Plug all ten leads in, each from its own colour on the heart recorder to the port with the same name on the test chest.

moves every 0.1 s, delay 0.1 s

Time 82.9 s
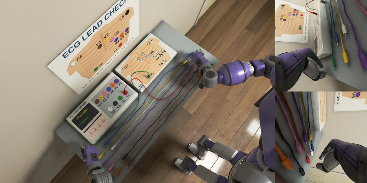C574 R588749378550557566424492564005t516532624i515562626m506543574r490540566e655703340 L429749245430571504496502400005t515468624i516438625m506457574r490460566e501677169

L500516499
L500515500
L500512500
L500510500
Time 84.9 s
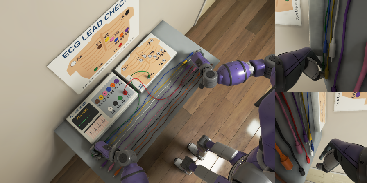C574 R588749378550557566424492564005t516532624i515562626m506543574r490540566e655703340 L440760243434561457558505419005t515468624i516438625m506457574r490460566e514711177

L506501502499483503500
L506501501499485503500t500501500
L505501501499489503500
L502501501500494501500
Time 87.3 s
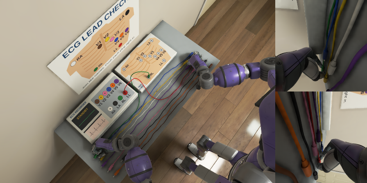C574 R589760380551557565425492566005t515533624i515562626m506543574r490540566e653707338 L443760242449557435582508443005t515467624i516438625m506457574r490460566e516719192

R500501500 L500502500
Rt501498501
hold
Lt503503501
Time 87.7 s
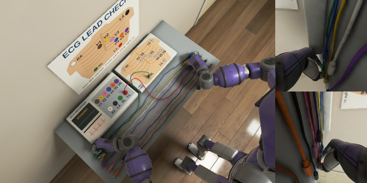C574 R589761380551557565425492566005t513533624i515562626m506543574r490540566e653707338 L443760242449557435582508443005t514468624i516438625m506457574r490460566e516720192

Rt503498501
L500498500
L501495500t504502501
L501494502
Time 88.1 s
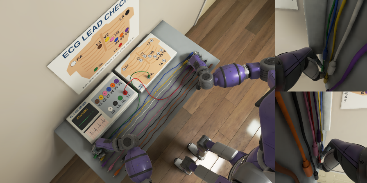C574 R589761380551557565425492566005t514533625i515562626m506543574r490540566e653707338 L443760242449557435582508443006t515469625i516438625m506457574r490460566e516719192

Rt504497500 L500495504t499499500
L500499503t498498499
L499503500
L499505497t499499499
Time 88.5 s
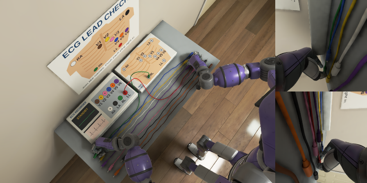C574 R589761380551557565425492566005t514532624i515562626m506543574r490540566e653707338 L443758243449557435582508443007t516469625i516438625m506457574r490460566e516719192

Rt504497501 L499504496
L500502496t499500500
Rt505498501 L502501496
L502501497
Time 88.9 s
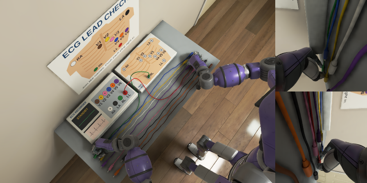C574 R589761380551557565425492566006t514532624i515562626m506543574r490540566e653707338 L443760242449557435582508443005t515468624i516438625m506457574r490460566e516719191

hold
hold
hold
hold
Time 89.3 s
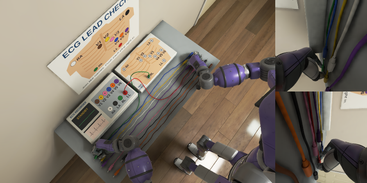C574 R589760380551557565425492566005t514532624i515562626m506543574r490540566e653707338 L443760241449557435582508443005t515468624i516438625m506457574r490460566e517720191

L499500501500498500500
L499501501500496500500
L499501501501496500500
Rt505497501 L499501501501497500500
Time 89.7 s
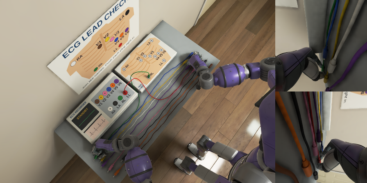C574 R589760380551557565425492566005t514532624i515562626m506543574r490540566e653707338 L443760241451557434584508446005t514468624i516438625m506457574r490460566e517720192

L499501501
Rt506497500
Lt502500500
hold
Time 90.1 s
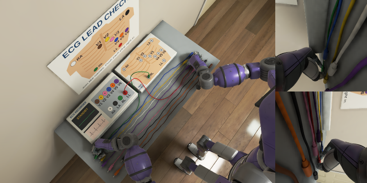C574 R589760380551557565425492566006t515532624i515562626m506543574r490540566e653707338 L443761242453558433585508448006t514469624i516438625m506457574r490460566e517720194

hold
Lt503499500
Rt503499501i500497500 Lt502498500i500502500
Rt501503501i501494500 Lt501495500i500504500
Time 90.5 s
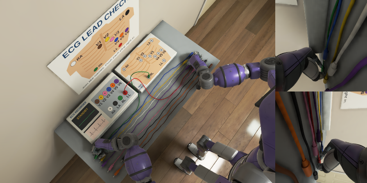C574 R589760380551557565425492566006t515531624i515562626m506543574r490540566e653707338 L443761242453558433585508448006t514469624i516438625m506457574r490460566e517720194

Rt500503501 Li500505500
Rt501505500i501494500 Lt501495500i500505500
Rt501502499i500497499 Lt501499500i500502500
Rt502506498i501493497m500500499r500500499 Lt502495498i501506498m500500499r500500499
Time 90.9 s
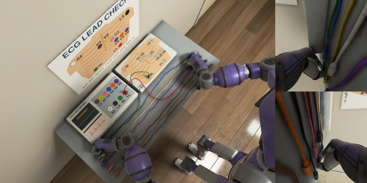C574 R589761380551557565425492566002t514533625i516558626m506543574r490540566e653707338 L443761242453558433585508448001t513466625i516441626m506457574r490460566e517720194

Rt503511497i502489496m500500497r500500497 Lt502492497i501508497m500500497r500500497
Rt503513496i502488495 Lt502495498i501504498
Ri502489496m500500497r500500497 Lm500500497r500500497
Rm500500497r500500497 Lm500500497r500500497
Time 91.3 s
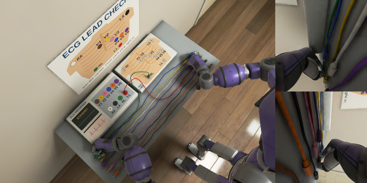C574 R589761380551557565425492566001t514534624i516556626m506543572r490540564e653707338 L443761242453558433585508448001t514465624i516442625m507457572r490460563e517720194

Rt503511497m500500497 Lm500500497
Rt503512497m500500497r500500497
Rm500500497r500501497 Lm500499498r500499499
Rm500500497
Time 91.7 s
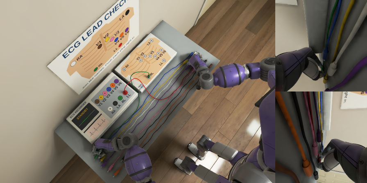C574 R589761380551557565425492566001t514534624i517556625m506544568r490540560e653707338 L443761242453558433585508448001t514465624i516442625m507457568r490460560e517720194

R499500500m500500497r500501497 L500500500
R499499500 L500499500
R500498500t503512496m500501498r500501498 L500498500
R500496500t502509497i500492497 L500496500
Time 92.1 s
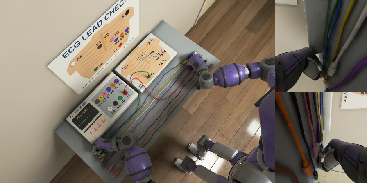C574 R589760380551557565425492566001t514534625i517556625m506544564r490541557e653707338 L443760242453558433585508448001t515465624i516442625m507455567r490459560e517720194

R500492500t502506498i500495498r500501500 L500492500
R500490500i500495499m500500501r500500502 L500490500
R500493501t501506499m500500502 L500492500
R500497500m500500503r500500502
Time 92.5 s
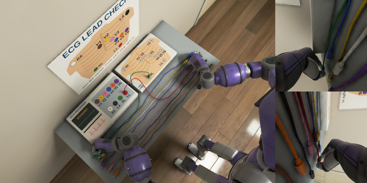C574 R589757380550557565425492565002t516534624i516557626m506545564r490542557e654706338 L443757242453558433585508448001t515465624i516442625m507455567r490459560e516720193

R500499500
hold
Rt499507498i501492497r500500501 Lt500495499i500506498
R500497500t500511496i502488495m500500499r500499500 L500498500t501490498i501510497m500500498r500499499
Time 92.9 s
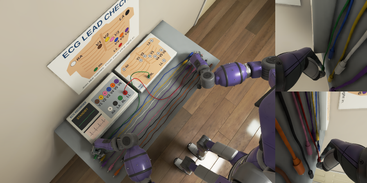C574 R589757380551557565425492566002t516534625i516557626m506545566r490542559e654705338 L443757242453558433585508448001t515465624i516442625m507455567r490459560e516719193

R500495500t500512496i502488495m500500498r500500499 L500495500t501489497m500500497r500499498
R500496500t501514496i502488496m500500497r500501498 Li502510497r500499497
Rr500501498 Lt501489496i502511496m500500498
Lm500500498r500499498
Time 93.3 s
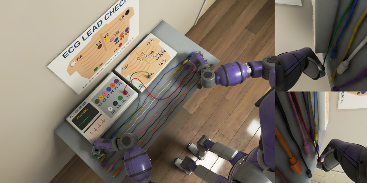C574 R589755380551557565425492566001t515534624i516556626m506545564r490543557e654705339 L443755242453558433585508448001t514465624i516443625m507455565r490458557e516719193

hold
R500499500 L500499500
R499496500498501501500 L500496501501500499500
R498492500497501503500 L500491502503500498500
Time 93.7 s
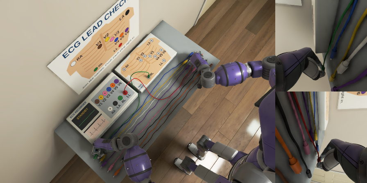C574 R589755380551557564425492566001t515535625i516556626m506545564r490543557e654705339 L443755242453558433585508448001t514465624i516443625m507455563r490457556e516719193

R495485500495501507500 L503483508507499496500
R490478500492502510500 L506476515512499494500
R485474500489502512500 L509471522515499493500
R482473499488503514500 L510469526516499492500
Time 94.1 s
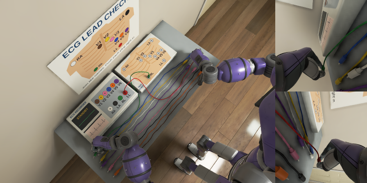C574 R585748380545569557428490568001t515535625i516556626m506545564r490543557e655702340 L445747247458569441586510450001t514465624i516443625m507455563r490457556e514718193

R480472499488503515500 L511468528516499491500
R479472500488503515500e495489507 L511468528517499492500
R480472500487503515500t500512496i502486495m500500499r500501499 L511469528517499492500
R481474499488503514500 L510470528517499491500
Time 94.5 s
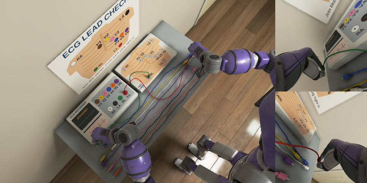C574 R576736379529586541433488574001t515535625i516556626m506545564r490543557e654698343 L450734260468586461588511454000t514465624i516443625m507455563r490457556e513717199

R480476500488503515500 L511473529517499491500e495495519
R480482500488503515500 L511479528516499492500e498496518
R480488500488503514500 L511486528517499492500
R480494499488503515500 L511493529517499492500
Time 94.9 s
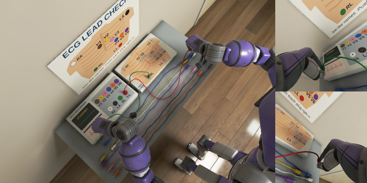C574 R566727378510597523440488579001t514534625i516556626m507545563r490544556e652696344 L455723273481597484590511458000t514465624i516443625m507455563r490457556e511715208

R480499499488502515500 L512499530517500492500
R480500500488502514500 L512500530517500492500
R480500499488503515500 L512500529517499492500
R480500499488503515500 L512500530517499492500
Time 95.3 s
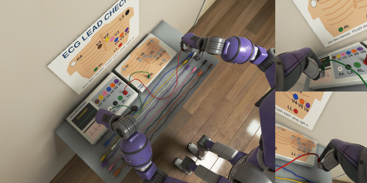C574 R556727377489599504445491583001t513534625i516555626m507545563r490544556e649698344 L461723287494599510592510461000t514465624i516443625m507455563r490457556e515717215

R480501500488503515500t502514496i502488496 L512501530517499492500
R480501499488503515500 L512501530517499492500
R480501499488503514500 L511502529517499492500
R480502499488503514500t502513496i502487495 L512503529516499492500e509506507
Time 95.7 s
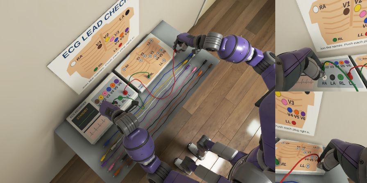C574 R547726376467594487451495587001t513534625i516556626m507545563r490544556e646702342 L467723302505593535593508465000t514465624i516443625m507455563r490457556e520721222

R483507499490503512500 L510507524514499493500e504505499
R487513499493502510500 L507512519511500495500t502488496i502511496e506506498
R490519499496501507500 L505519513507500497500t502485495i502514495
R494524500498501503500 L504524508504500498500t502489497i501510497
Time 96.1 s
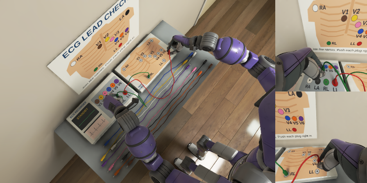C574 R539730375452584476454499589001t513534625i516556626m507545563r490544556e643707340 L471726312514584552594505467000t514465624i516443625m507455563r490457556e523723223

R495525499499500502500e499507495 L502525504503500499500e506507492
R496524499499500502500 L501524503e500504488
R497518500 L501519502501500499500i502511496e499502491
R498512500 L501511502501500499500
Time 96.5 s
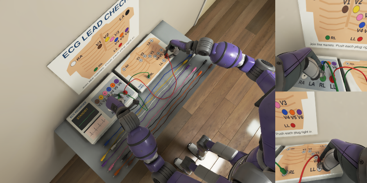C574 R537741375449582474454500589001t513534625i516556626m507545563r490544556e643711337 L472737314515582555594505467000t514464624i516443625m507455563r490457556e526726220

R499506500 L500505501
hold
hold
hold
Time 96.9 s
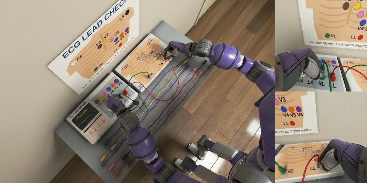C574 R536743375449582474455500589001t513534625i516556626m507545563r490544556e642712336 L472739315515582555594505467000t514465624i516443625m507455563r490457556e526726220

hold
hold
hold
hold
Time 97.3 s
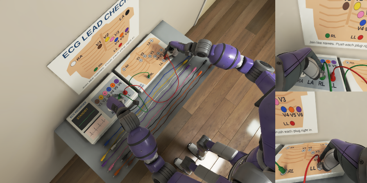C574 R536743375449582474455500589001t513534625i516556626m507545563r490544556e642712336 L472739315515582555594505467000t514465624i516443625m507455563r490457556e526726220

hold
hold
hold
R500502500498500501500 L499503500500500499500
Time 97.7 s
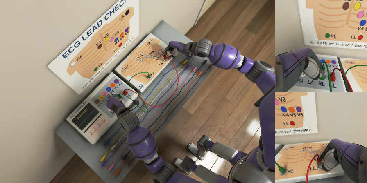C574 R536743375449582474455500589001t513534625i516556626m507545563r490544556e642712336 L472739315515582555594505467000t514465624i516443625m507455563r490457556e526726220

R500505501497501501500 L499506499500500498500
R499508501497501500500 L499508499500500498500
R499508501498500500500 L499509500500500498500
R500508500 L499508500
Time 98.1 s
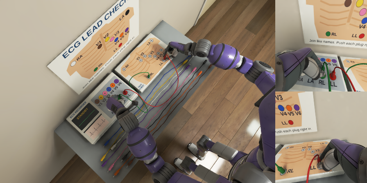C574 R536745375448581472455503589001t513534625i516556626m507545563r490544556e641712336 L472742315517582555594502467000t514465624i516443625m507455563r490457556e526726220

R500508500t503513496 L500507500
R500506500 L500506499
R501505499t503516495i503486495 L500506499t502487496
R501505500t502519493i503483493 L500505500t502485495i502514495
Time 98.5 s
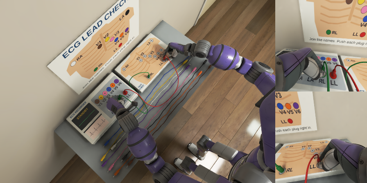C574 R536747375448580471455503589001t515534625i516555626m507545563r490544556e641713335 L472743314518581556594502467000t515465624i516443625m507455563r490457556e527727219

R500504500t502521492i503481492 Lt502482494i502516494
Rt502523491i503478490 Lt502480492i503518492
Rt503525490i505476489 Lt503478491i504521490
Rt503526489i505475488 Lt503476490i505523489
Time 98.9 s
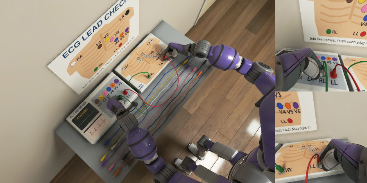C574 R536748375448580472455503589000t515535624i517555626m507545563r490544556e641713335 L472744314518581556594502467000t515464624i516443625m507455563r490457556e527727219

Rt503528488i504473486 Lt503474489i505525488
Rt504529487i506472486 L500503500t503473488i505526487
Ri506471485 L500504500
R500503500 L500504500
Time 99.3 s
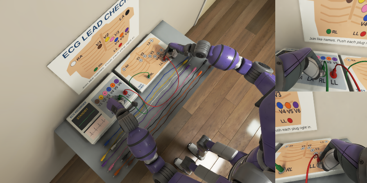C574 R536748375448581471455503589000t514535624i516555626m507545563r490544556e641713335 L472744314518581556594502467000t515463624i516444625m507455563r490457556e527727219

L500504500
R500503500 L500505500
R500504500
R500506499 L500507500
R501509499 L501510500
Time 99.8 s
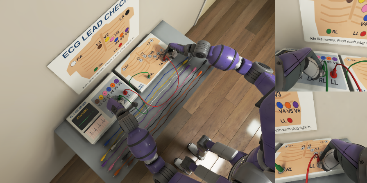C574 R536748375448580472455502589000t515535624i516555626m507545563r490544556e641714335 L472745314518581556594502467000t515463624i517444625m507455563r490457556e527727219

R501511499 L501512499499500499500
R501513499 L501513499
R501514499 L501514500
R500514499 L501514500
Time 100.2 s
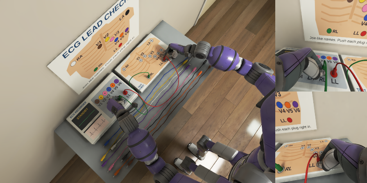C574 R537749375447580472455502589000t517536624i516555626m507545563r490544556e641714335 L472746314518581556594502467000t516463624i517443625m507455563r490457556e528727219

Rt501529487 L501511500
hold
hold
R500504499t499522491i504478490 L500504500t500480492i503521491
R500499500t499508498i501492498 L500498500t500493498i501507498
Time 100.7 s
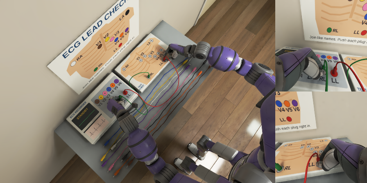C574 R537750375447580472455502589000t517536624i516555626m507545563r490544556e641714334 L472747314518581557594502467000t517463624i517443625m507455563r490457556e528728219

R500498500t500499500i499500500 L500497501t500501500i500499500
R501498501t501499500i500501500 L500497500t502503500i499498500
R504497502t501499499i500501499 L499496497t502503500i499498500
R507494504t501498499i500502499 L498493493t501502500i499498500
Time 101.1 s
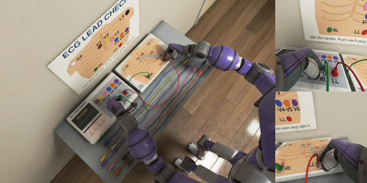C574 R537750375448581471455503589002t517534625i516557626m507545563r490544556e642714335 L472746314518581555594501467000t515464624i517442625m507455563r490457556e527728219

R510490505t500497500i499505500m500500501 L497491488t500502500m500500501r500501501
R513487506501500499500t499498500m500500502r500498504 L496488485499500501500t499502501m500500504r500502505
R515485506503499496500t498499500m500499507r500499505 L498487481495500503500t499502501i499499500m500501504r500501505
R515485505506498493500t498500500m500499505r500499505 L500487479492501504500i499499500m500501507r500501505
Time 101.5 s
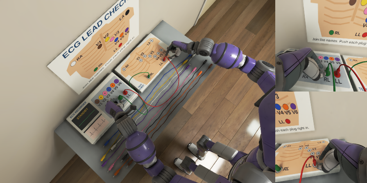C574 R541746377449581472455502589006t517532624i515561626m507545564r490543556e645711336 L470742309518582555594502467004t516466624i516440625m507456564r490458557e526727215

R514485504509497490500m500498505r500499505 L503489477489502506500m499500505r500501505
R515485503511496488500m500499504r500499505 L504489475485502508500m499499504r500501505
R515486502512496487500r500498504 L505490475484501508500m500500502
R514487502512496487500 L505489475484502508500m500500502
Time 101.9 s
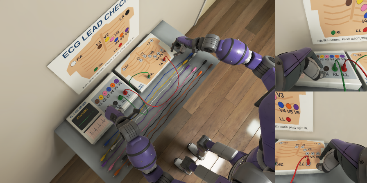C574 R548739380462590481452498587006t515531624i515562626m507542570r490541564e649706339 L471737298510591540593505465005t515468625i515439625m506456571r490459564e523726210

R514487502512496487500m500501502 L505490475485502508500m500500502
R514486502512496487500 L505490474485502508500m500500502
R514487502512496487500 L506491474484502508500
R514490502512496487500m499500501 L506493475484502508500
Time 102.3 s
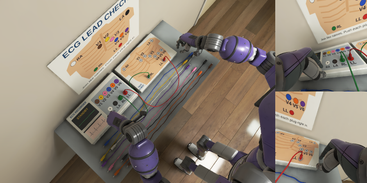C574 R556733381481598498445491583006t515531624i515562626m507543573r490540566e651701342 L473732286499598518592509461005t515468625i515439625m506456573r490459566e519723205

R514495502512496487500 L505497475484502509500e491491487
R514501501512496487500 L505502475484502508500
R514506501512496487500 L505507474484501508500
R514510502512496487500 L505511475485501508500
